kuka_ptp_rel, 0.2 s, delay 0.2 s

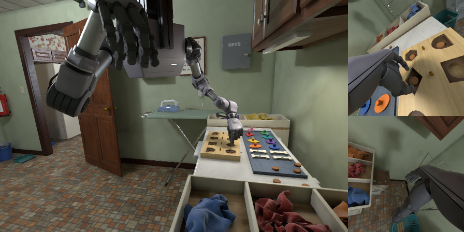R joints 36 42 127 48 -115 26, 486 -387 488, 0 0 -100, 100 0 0, 96, tips 15 -12 123, 26 105 124, 5 106 125, -16 106 122, -40 102 103. L joints -44 44 119 54 -34 -34, 245 351 57, 2 -2 -100, -76 64 -3, 26, tips 15 -18 124, 23 -75 126, 5 -43 71, -11 -40 63, -27 -38 57. Torso joints 792. Base. Camera 797 -548 460, -75 62 -22, 64 76 -5

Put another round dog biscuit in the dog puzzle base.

R: PTP_REL {A1 -0.10, A2 0.09, A3 0.08, A4 0.08, A5 0.05, A6 0.09}
L: PTP_REL {A1 10.95, A2 -3.96, A3 -4.93, A4 0.94, A5 -8.43, A6 -1.79}
L: GRIP(28.2)
L: SET_middle({middle_x 0.0, middle_y 0.1, middle_z 0.9})
L: SET_little({little_x 0.2, little_y -0.2, little_z 1.1})
